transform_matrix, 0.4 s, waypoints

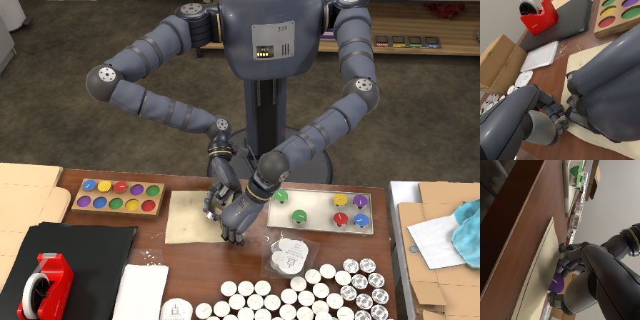R 560 -217 29, 63 -59 -51, 68 73 0, 31, tips 15 23 124, 24 70 125, 7 68 125, -10 43 57, -22 41 52. L 618 -166 16, 0 0 -100, -47 88 0, 0, tips 16 -42 122, 21 -58 125, 4 -56 125, -13 -52 121, -28 -54 109. Base. Camera 1263 -165 1032, -66 2 -76, 10 99 -5
right matrix: -0.375 0.684 0.626 0.560 0.353 0.729 -0.586 -0.217 -0.857 0.001 -0.515 0.029; gripper: 0.031; thumb: 0.015 0.023 0.124; index: 0.024 0.070 0.125; middle: 0.007 0.068 0.125; ring: -0.010 0.043 0.057; little: -0.022 0.041 0.052
left matrix: -0.885 -0.466 0.000 0.618 -0.466 0.885 -0.003 -0.166 0.001 -0.003 -1.000 0.016; gripper: 0.000; thumb: 0.016 -0.042 0.122; index: 0.021 -0.058 0.125; middle: 0.004 -0.056 0.125; ring: -0.013 -0.052 0.121; little: -0.028 -0.054 0.109
base: 0.000 0.000 0.000

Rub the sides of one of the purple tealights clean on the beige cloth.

right matrix: -0.376 0.684 0.625 0.496 0.353 0.730 -0.586 -0.285 -0.857 0.001 -0.516 0.027; gripper: 0.016; thumb: 0.016 0.028 0.123; index: 0.024 0.066 0.124; middle: 0.006 0.065 0.124; ring: -0.010 0.042 0.059; little: -0.022 0.040 0.054
left matrix: -0.885 -0.466 0.000 0.618 -0.466 0.885 -0.001 -0.166 0.000 -0.001 -1.000 0.015; thumb: 0.017 -0.053 0.118; index: 0.020 -0.050 0.122; middle: 0.004 -0.052 0.123
